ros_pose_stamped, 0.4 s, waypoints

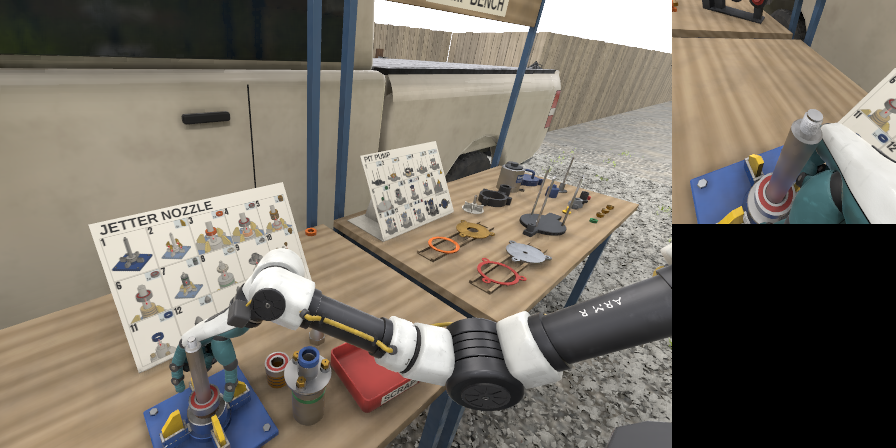R 641 -249 892, 4 38 -93, 99 -11 0, 45, tips 15 4 125, 15 85 125, 6 44 74, -10 40 66, -21 39 60. Base. Camera 436 79 1377, 2 -88 -47, -100 -5 5
pose: {position: {x: 0.6412, y: -0.2488, z: 0.8921}, orientation: {x: -0.731, y: -0.655, z: -0.143, w: 0.128}}
gripper: {position: 0.0450}
thumb: {thumb_x: 0.0149, thumb_y: 0.0044, thumb_z: 0.1247}
index: {index_x: 0.0148, index_y: 0.0852, index_z: 0.1254}
middle: {middle_x: 0.0063, middle_y: 0.0437, middle_z: 0.0742}
ring: {ring_x: -0.0097, ring_y: 0.0402, ring_z: 0.0659}
little: {little_x: -0.0211, little_y: 0.0388, little_z: 0.0596}
base: {forward: 0.0000, left: 0.0000, turn_left: 0.000}

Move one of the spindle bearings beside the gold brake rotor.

pose: {position: {x: 0.6415, y: -0.2484, z: 0.8777}, orientation: {x: -0.731, y: -0.655, z: -0.144, w: 0.128}}
gripper: {position: 0.0398}
thumb: {thumb_x: 0.0148, thumb_y: 0.0081, thumb_z: 0.1241}
index: {index_x: 0.0152, index_y: 0.0853, index_z: 0.1255}
ring: {ring_x: -0.0098, ring_y: 0.0403, ring_z: 0.0657}
little: {little_x: -0.0214, little_y: 0.0393, little_z: 0.0592}
base: {forward: 0.0003, left: 0.0001, turn_left: 0.001}
